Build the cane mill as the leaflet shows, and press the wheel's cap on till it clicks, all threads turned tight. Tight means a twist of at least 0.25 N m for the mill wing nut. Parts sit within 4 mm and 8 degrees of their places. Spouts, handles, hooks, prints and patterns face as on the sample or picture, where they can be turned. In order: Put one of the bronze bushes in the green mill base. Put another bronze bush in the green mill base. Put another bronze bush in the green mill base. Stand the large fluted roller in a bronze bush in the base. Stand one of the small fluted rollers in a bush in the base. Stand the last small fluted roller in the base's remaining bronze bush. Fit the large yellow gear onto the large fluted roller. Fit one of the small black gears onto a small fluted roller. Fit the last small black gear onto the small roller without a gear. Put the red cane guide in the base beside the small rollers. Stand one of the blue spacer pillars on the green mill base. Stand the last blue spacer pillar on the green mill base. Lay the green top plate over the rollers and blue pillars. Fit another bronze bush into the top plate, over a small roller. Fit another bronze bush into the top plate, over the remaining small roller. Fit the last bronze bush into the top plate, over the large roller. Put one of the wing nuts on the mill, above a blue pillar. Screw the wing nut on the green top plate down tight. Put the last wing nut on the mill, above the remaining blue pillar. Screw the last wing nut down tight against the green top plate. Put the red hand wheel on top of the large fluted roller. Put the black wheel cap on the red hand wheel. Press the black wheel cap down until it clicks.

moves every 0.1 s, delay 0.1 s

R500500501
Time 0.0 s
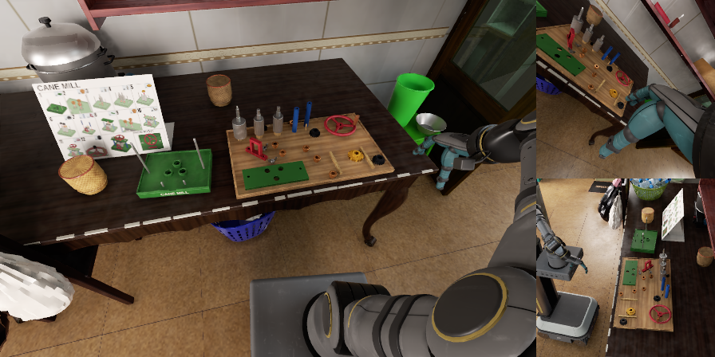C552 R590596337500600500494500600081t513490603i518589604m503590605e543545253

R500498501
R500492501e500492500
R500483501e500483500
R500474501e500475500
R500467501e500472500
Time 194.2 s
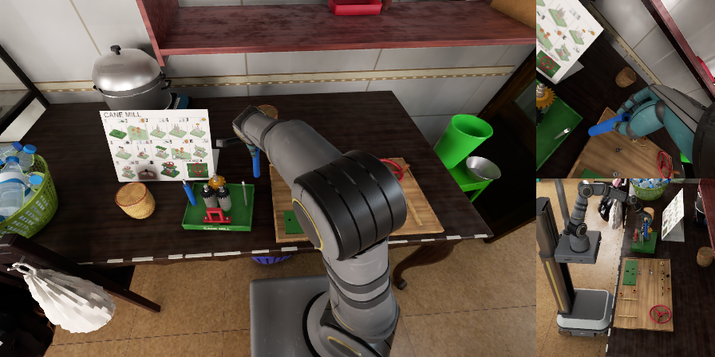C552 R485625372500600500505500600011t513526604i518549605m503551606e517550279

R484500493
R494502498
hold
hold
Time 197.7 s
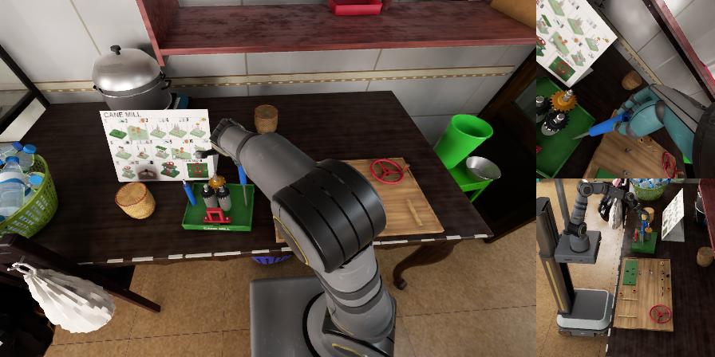C552 R478630368501600501505499600011t513526604i518549605m503551605e513551278

R501528500
R501535500
R502540500
R501541501
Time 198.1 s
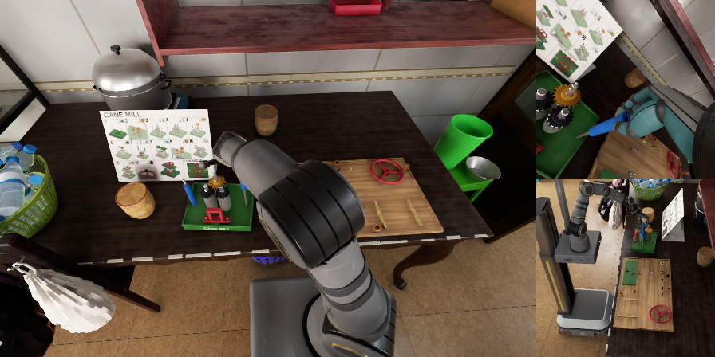C552 R478639368502600501505499600011t513526604i518549605m503551605e510553280

R502542501
R501541501
R502540500
R501535500
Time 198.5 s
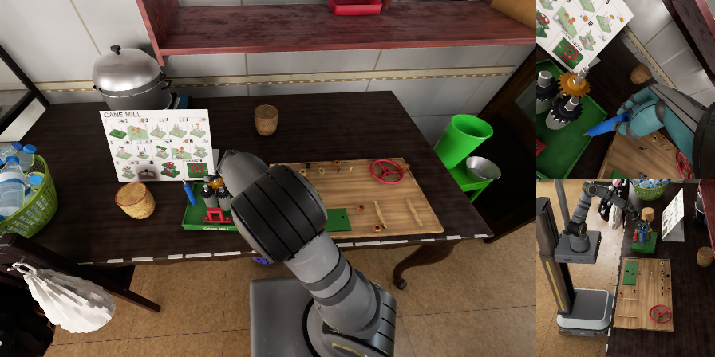C551 R482652369502600501504499600011t513526604i518549605m503551605e507557284

R501529500
R501522500
R501515500
R501509500
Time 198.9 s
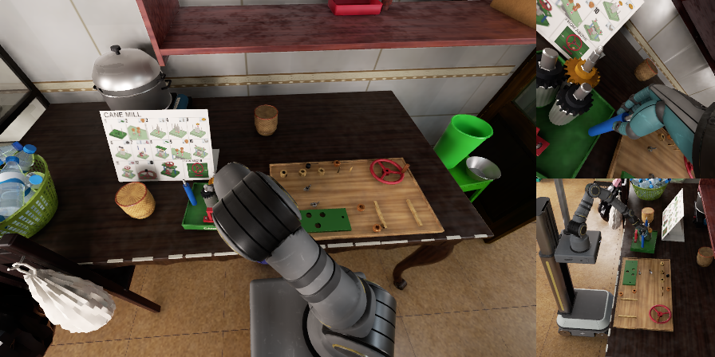C551 R482662369502600501504499600011t513526604i518549605m503551605e501563286

R501505500
hold
R501501500
hold
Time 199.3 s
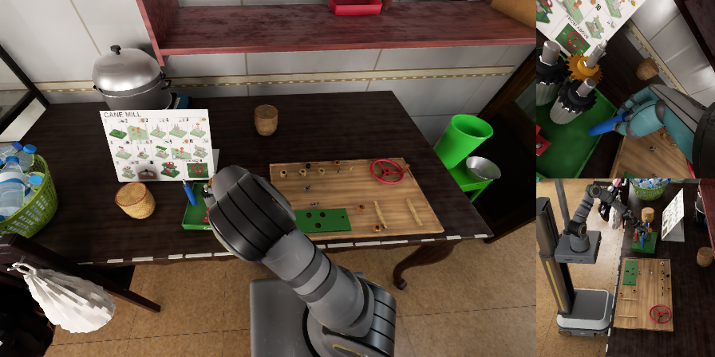C551 R482664369501600501504499600011t513526604i518549605m503551605e499564286

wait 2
Rt501512496i499493497m501494497
R501499501t500504499i500498499m500498499
Rt500499500i500501500m500501500
R501498501t500499500i500501500m500501500
R501498500t500499500i500502500m500502500
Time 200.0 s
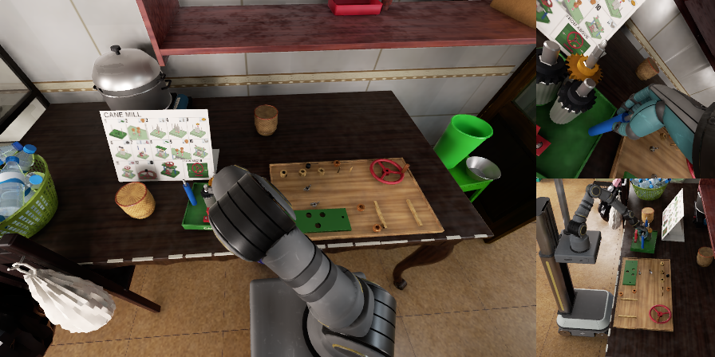C551 R482664369501600501504499600014t513524604i518550605m503552605e499564286

R501497500t500498500i500502500m500502500
R501494500t500495500i500508500m500507500
R501489500t500489500i500513500m500511500
R501479500t500485500i500517500m500515500
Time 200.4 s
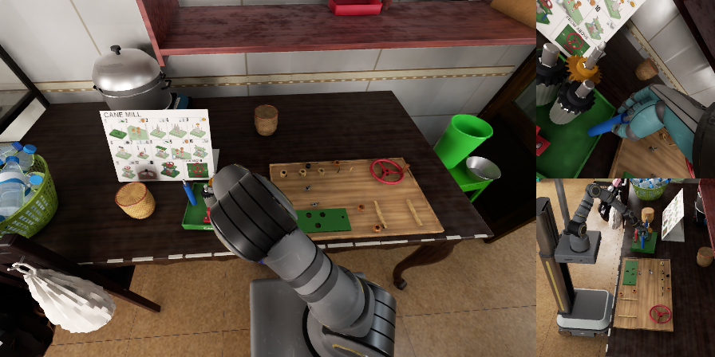C551 R482663369501600501504499600022t513521604i518554605m503557605e500564286

R501470500t500482500i500519500m500517500
R500464500t500484500i499517500m500516500
R501464500t500490500
R501470501
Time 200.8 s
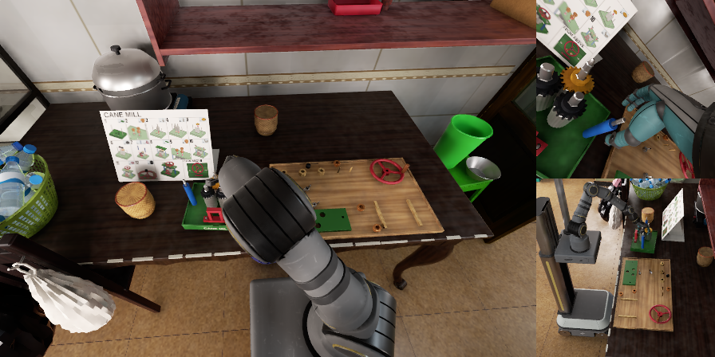C551 R482653368501600501504499600061t513502604i518576605m503576606e505559284

R501478501
R501487501
hold
hold
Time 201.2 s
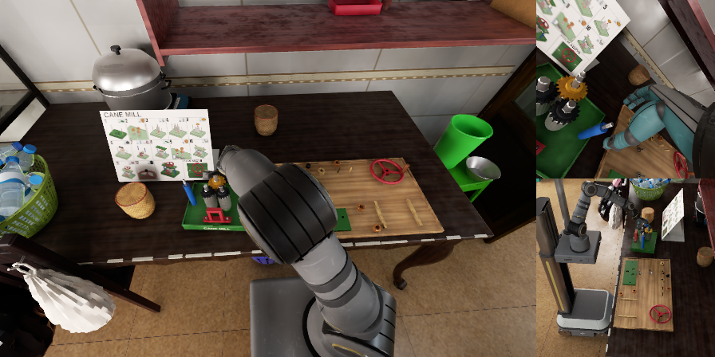C552 R478648368501600501505499600067t513499604i517579605m503579606e505557282

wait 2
Ri500501500
Rt500497500i499503500m500489498
Rt500494500i497507500m500469485
Rt500492499i496508499m501462469
Rt500493499i496506499m502469464
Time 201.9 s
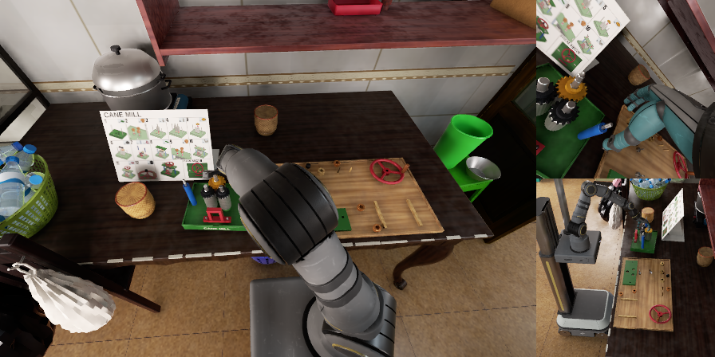C551 R482646369501600501504499600066t513497604i517583605m503567603e509555282

Ri498503499m502485473
Rm501495487
Rm500498494
Rm500500496
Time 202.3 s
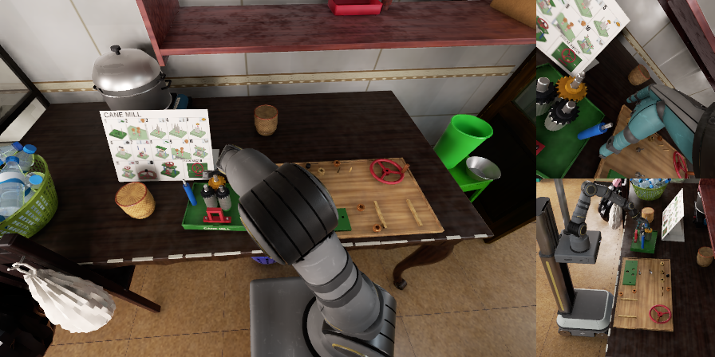C551 R482646369501600501504499600060t512490603i513588604m505537567e509555282

R502500500500501500500t500505501i499495501
R504501500500504500500t500509500i499493502
R507503499500508500500t501510501i500491501m500500499
R511506498500514499500t501520502i501480502m500500498
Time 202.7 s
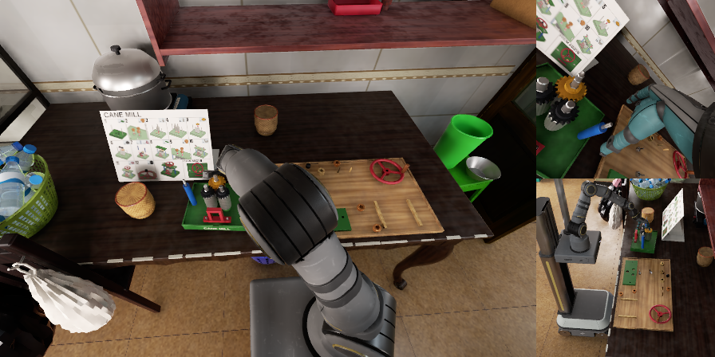C552 R478648368502600501507499600052t513496604i512584605m505537563e504557282

R515508498500519499500t500501499i500497498m500500499
R517509497500522498500t500509500i500493501
R519509497500523498500t501518497i501484499m500500498
R520509497499524498500t500497499i500503499m500500501
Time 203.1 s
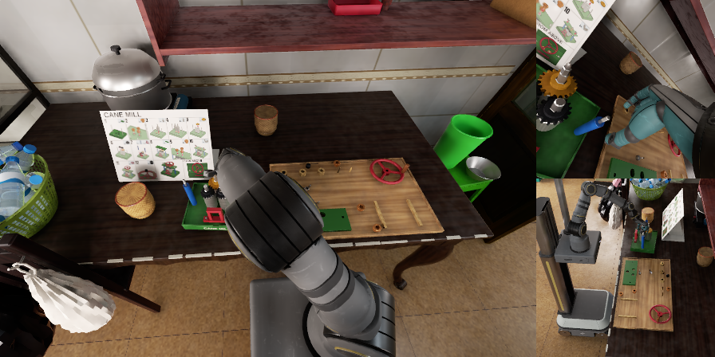C551 R486649368503600501524499597039t513504605i513574605m505537562e505557281

R520510497499524499500t500503500i500496499m500500499
R519510498499524499500t501507500i501492498m500500497
R519510498499524499500t501514499i501486498m500500497
R519510498499524498500t501509499i501491499m500500497
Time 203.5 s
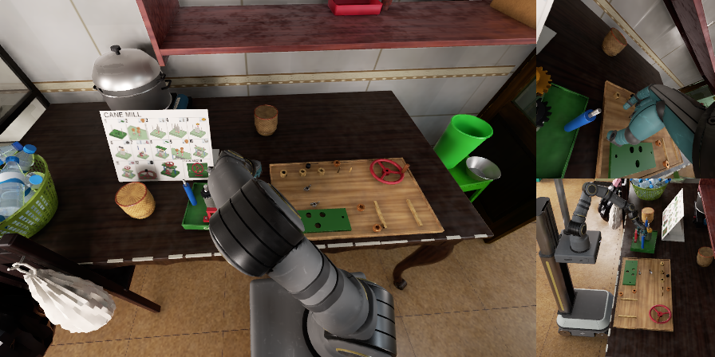C551 R493652367504600499549499587027t513512604i513567605m505537561e501561281

R520510497499524499500t500502500i500500501m500500497
R520510497499524499500t500497501i500504501
R520510497499524499500t499496501i499504501m500500497
R520510497499524499500
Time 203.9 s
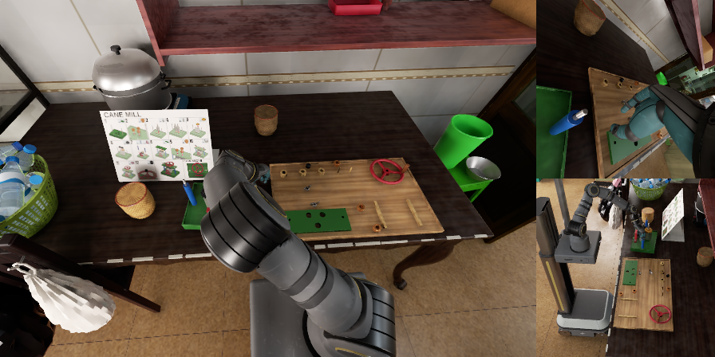C551 R499655366505600497571499570016t514520604i514559605m505537557e497565284

R519510497499524499500t500499500i500501500m500500498
R519510497499524499500i500499499m500501498
R519509498498524499500t500501499
R520509498498524499500t500501500
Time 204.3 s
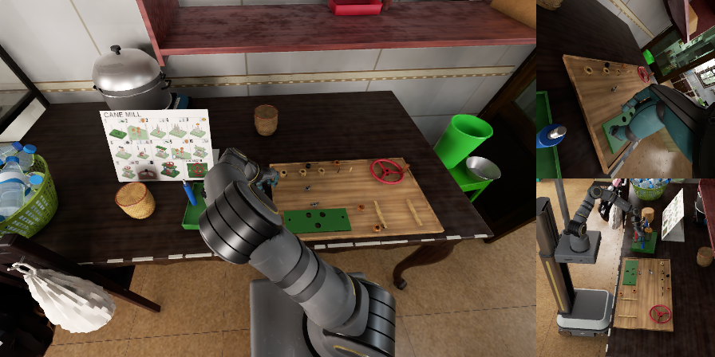C551 R506659364505600494590498544019t514518605i513561605m505537554e495571289

R520510498498523500500t500500499i500501500
R520510497499523500500t500499500m500500499
R520510497499524500500t500498500i500502500
R520510497498524500500
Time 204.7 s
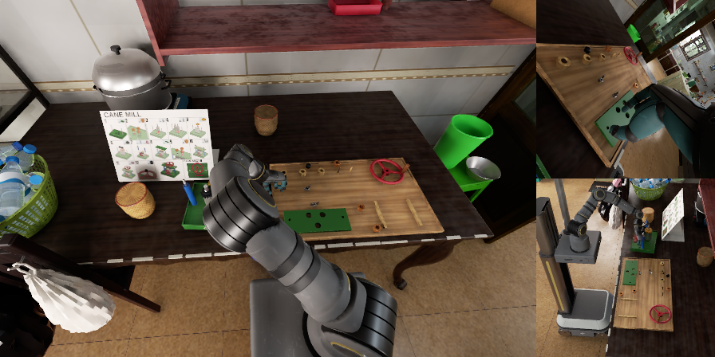C551 R512662363503600491598499519019t514518604i513561605m505538553e495575295

R520510498498524500500t500498500i500502500
R520510497498524500500
R520510497498524500500t500498500
R520509497499524500500i500501501
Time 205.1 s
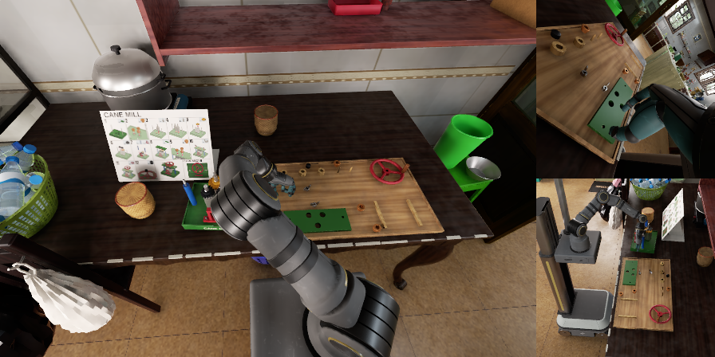C551 R518665362501599489600498494021t514516604i513563605m505538552e496578299

R520509497499524500500
R520510497499524501500i500501500
R520510497498524501500i500499500
R520510497498524501500t500501500
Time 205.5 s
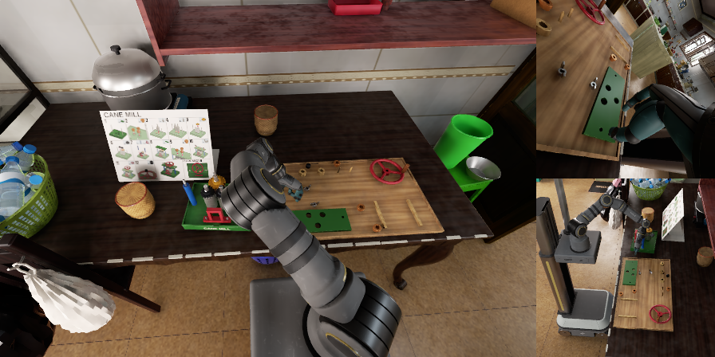C552 R519670361497599488594498466023t514515604i513564605m505538552e494584305

R520509497499523501500
R520509497499523501500
R520509496499524501500
R520510496499524501500
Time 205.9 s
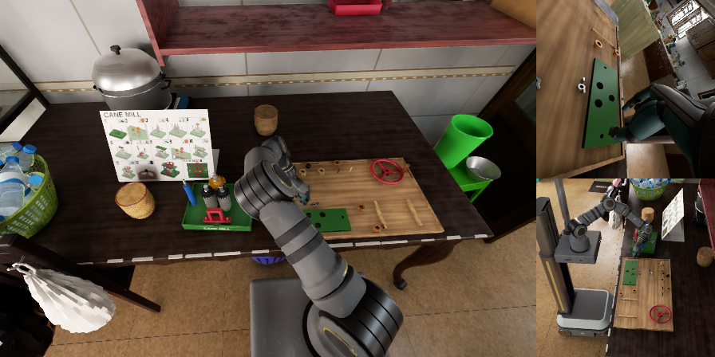C552 R526674360493599487582499442022t514516604i513563605m505538552e498587311

R520510497499524501500
R520510497499524502500
R520510496499524502500
R520510496499524502500
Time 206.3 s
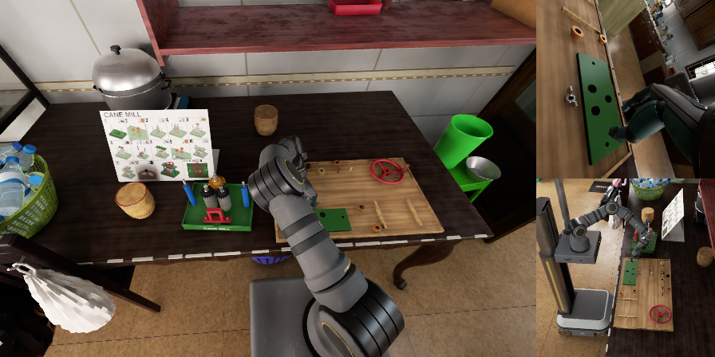C552 R533678358488599489560499420022t514516604i513563605m505538552e506591318

R520510496499524501500
R520510496499524501500
R519509496500524502500
R520509496500524502500
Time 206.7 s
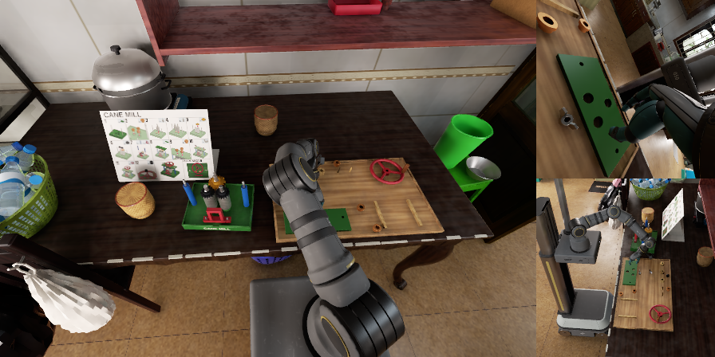C552 R538681357484598492539498408022t514516604i513563605m505538552e511593321

R519511497500522502500
R517513497500519501500
R512513498500514501500
R507512498500509501500
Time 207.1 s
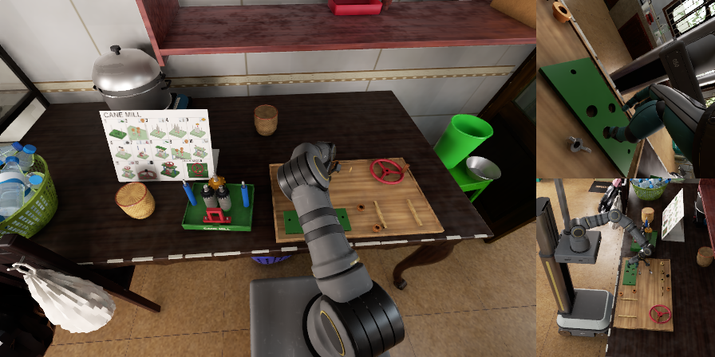C552 R544684356480598496514499401022t514516604i513563605m505538552e518596324

R504508499
R502505500500502500500
R501502500
hold
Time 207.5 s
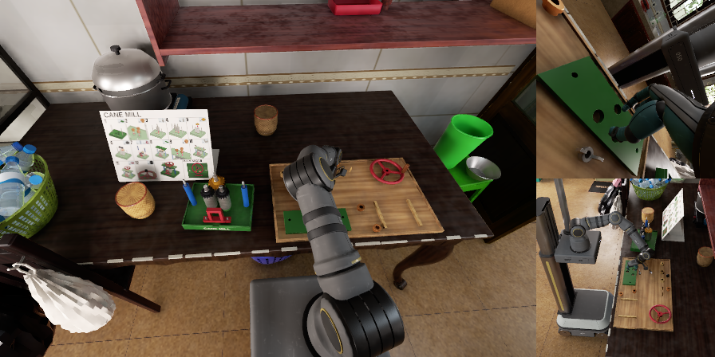C552 R546687356479598498505499400022t514516604i513563605m505538552e521598326

hold
hold
hold
R500499499
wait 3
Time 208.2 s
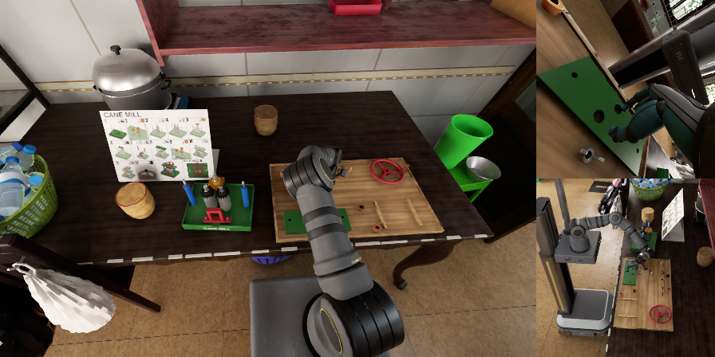C552 R546688356480598498505499400022t514516604i513563605m505538552e521598326

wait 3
Rt500498501i500502500m500500501
Rt500490502i500511501m500499504
Rt500482501i500521500m500498507
Rt500478499i500522499m500500505
Ri500514498m500500505
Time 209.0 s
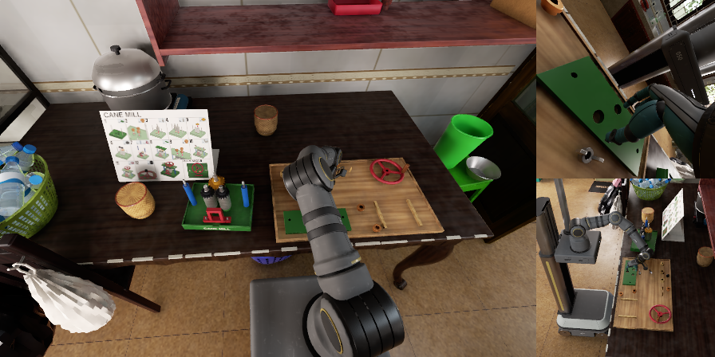C552 R546688356480598498505499400046t514501606i513581606m505536558e521598326

Rt499489498i500508498m500501504
hold
Rm500500502
hold
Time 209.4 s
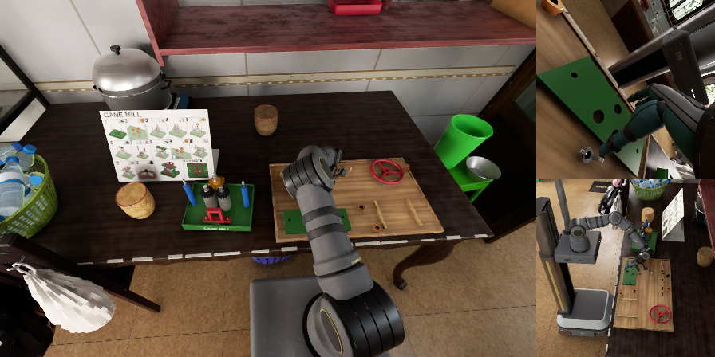C552 R546688356480598498505499400060t513490603i513589604m505537562e521598326

Rt500505501i500495502
R500500500t500509499i500490499
hold
Rt500505498i500496499
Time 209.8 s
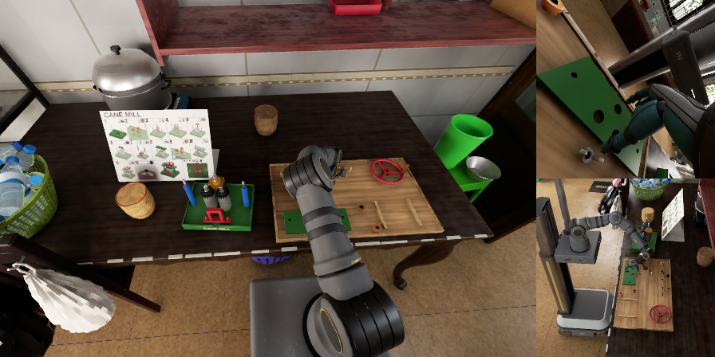C552 R546688356480598498505499400048t513498603i513580604m505537562e520598326

Rt500503500i500498500
Rt498500499i500500499
Rt497500500
Rt498500499
Rt501500500
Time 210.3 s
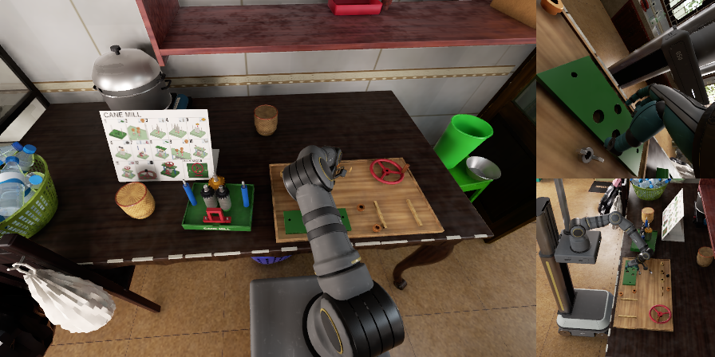C552 R546688356480598498505499400046t511500602i513579603m505537562e520598326

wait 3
Ri504497503m500497505
Ri506514498m499501509
Ri506521494m499505512
Ri504521493m499507513
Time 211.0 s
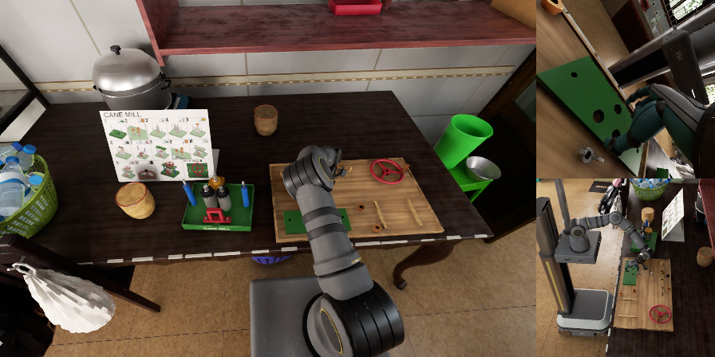C552 R546688356480598498505499400045t513500602i516581604m505535566e520598326

Ri502517492m500509512
Ri501510495m500510512
Ri500508495m500512511
Ri500506497m500514510
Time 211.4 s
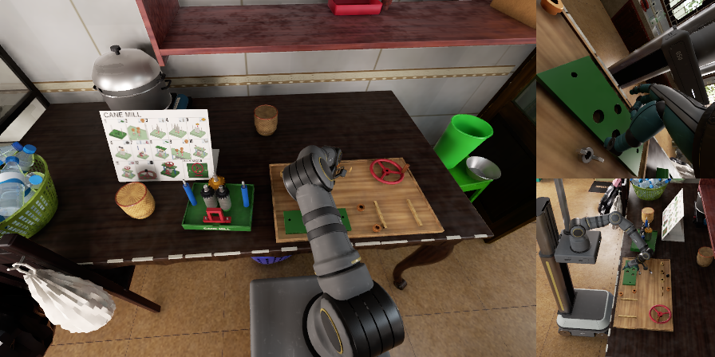C552 R546688356480598498505499400064t512500602i520606595m504546584e520598326

Rm500515509
Rm500517507
Rm500518505
Rm499519504
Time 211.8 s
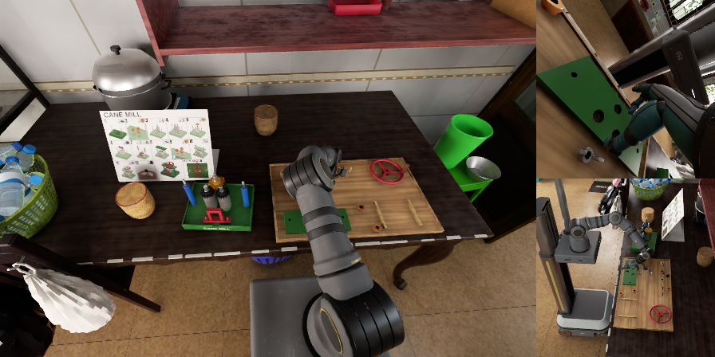C552 R546688356480598498505499400075t512499602i520611592m504564595e520598326

Rm499518502
Rm500514502
Rm500511502
Rm500508502
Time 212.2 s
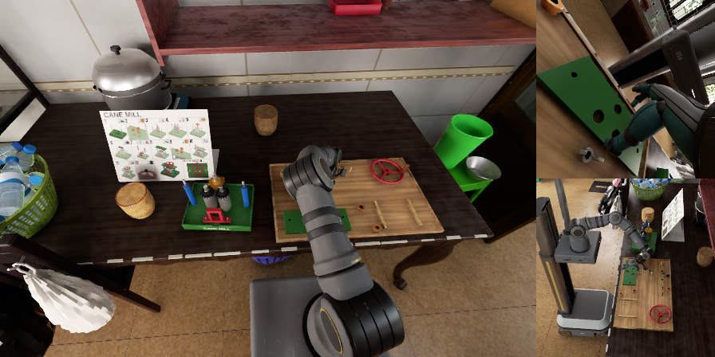C552 R546688356480598498505499400081t513500602i520611592m504583598e520598326

Rm500507502
Rm500507501
Rm500507501
Rm500507500
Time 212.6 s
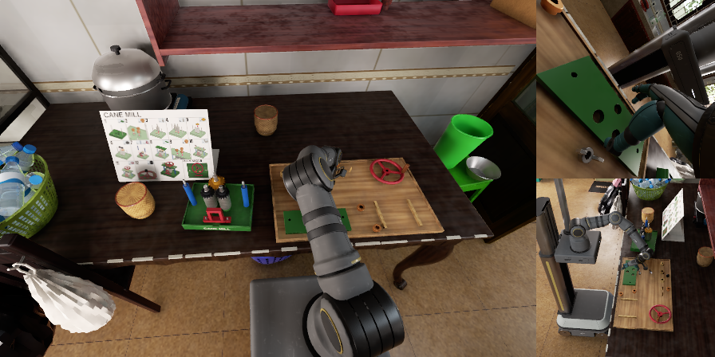C552 R546688356480598498505499400081t513499602i520611592m504594601e520598326

Rm500507500
R500501500m500507500
R500503500m500507499
R501505500m500507499
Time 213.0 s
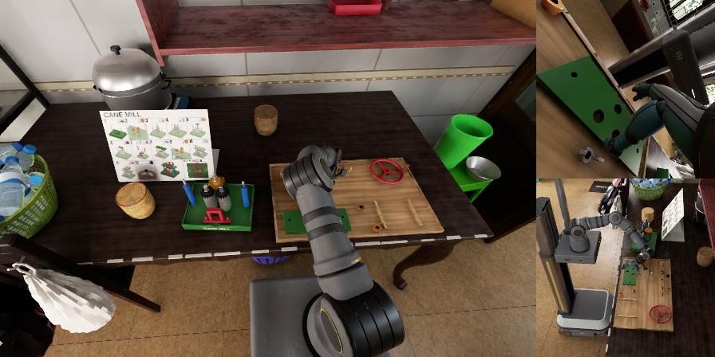C552 R546688356480598498505499400081t513499602i520611592m504602601e520598326

R501507500m500507498
R501507500
R500508501m500503499
R501508501
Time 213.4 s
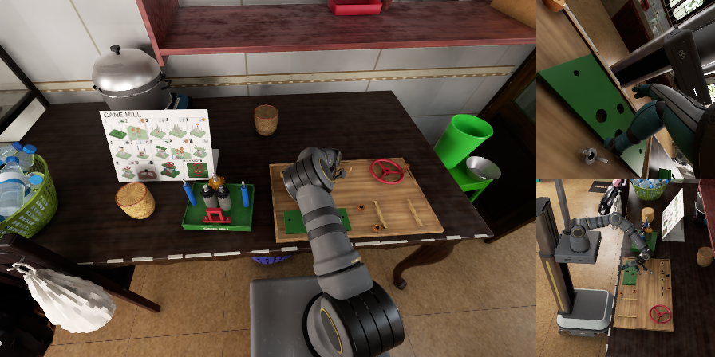C552 R546690355480598498505499400081t513499602i520611592m504611599e521600326

R501509500500500501500
R501509500
R500509500
R500510500
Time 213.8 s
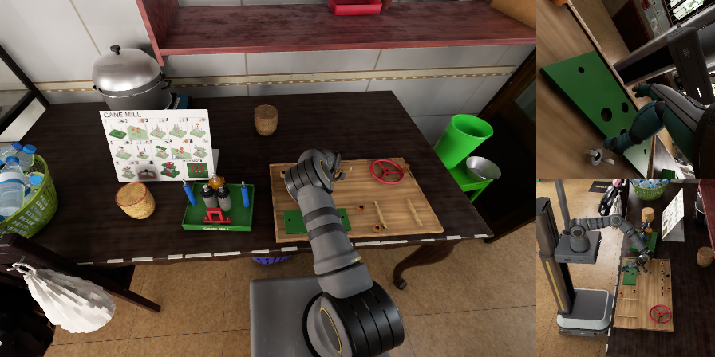C552 R546693356479598498505499400081t513499602i520611592m504612599e522602327

R500509499
R500507499
R500504499
hold
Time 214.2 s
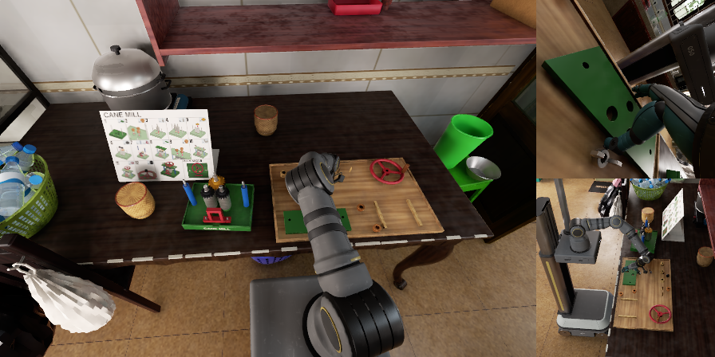C552 R546696355479598498505499400081t513499602i520611592m504612599e522603327

hold
R500502500
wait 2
Rt501500500i499488508m500485506
Ri498483511m500478509
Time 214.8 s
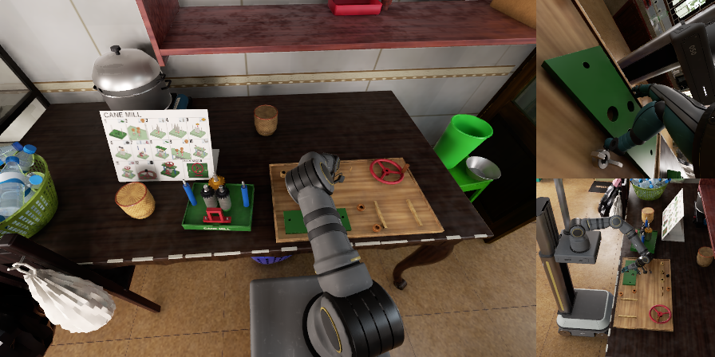C552 R546696356479598498505499400081t512499602i520610592m504612599e522603327

Ri499480511m499477508
Ri500478508m499477505
Ri502478507m498477503
Ri504477506m498476502
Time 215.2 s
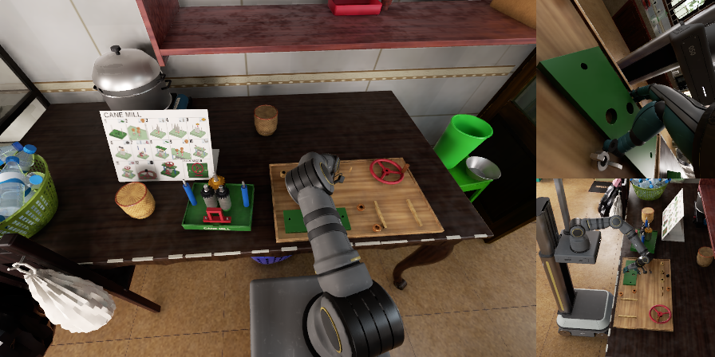C552 R546696355479598497505498400081t512495602i519596601m503595606e522603327

R500502502i505477505m498477501
Ri505476504m498477500
Ri504476503m499477500
Ri502477503m500477499
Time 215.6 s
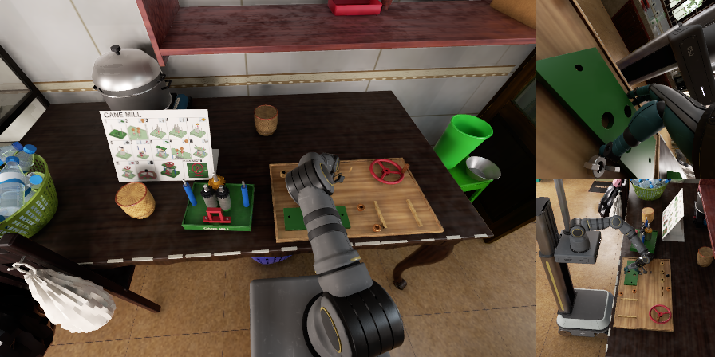C552 R546696355479598496505497400081t514488601i523587604m501586607e522604327

Rt498512501m500477499
hold
hold
R501503501
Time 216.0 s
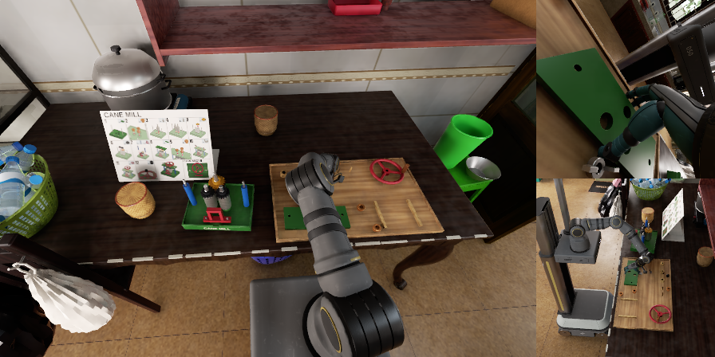C552 R546696355480598496505497400081t515487601i524586605m501584607e522604327

R501503500
R501502499
R501502497
R501501496
R501500496
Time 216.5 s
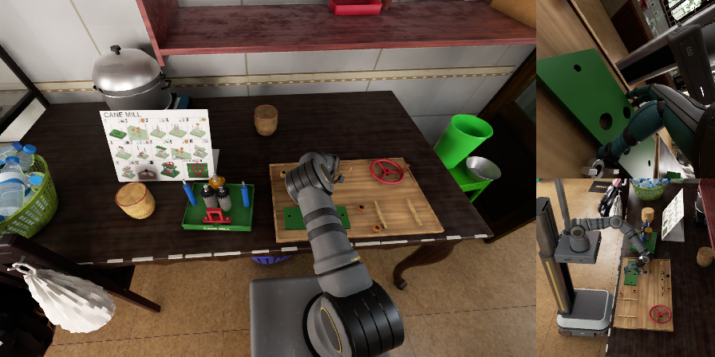C552 R546696354480598496505497400081t515486600i524584605m501583608e522603327

R501499496
R501497497t497515502i501482502
R500492498
R500488500
